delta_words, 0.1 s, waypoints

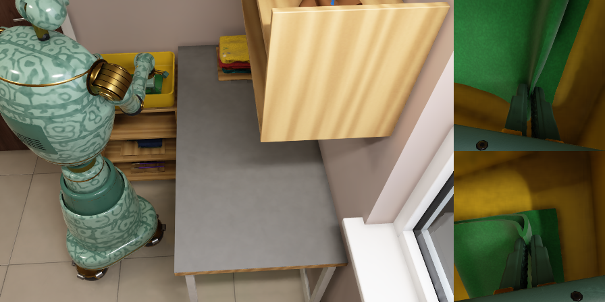R -360 1452 1543, 4 98 20, 5 20 -98, 6. L -593 1450 1537, -1 98 22, 5 22 -98, 7. Base. Camera 2193, 0 78 62, 100 0 0

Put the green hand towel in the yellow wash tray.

R down 11 near 4 open 1 L down 11 near 3 tipnear 2 close 3 B500500500
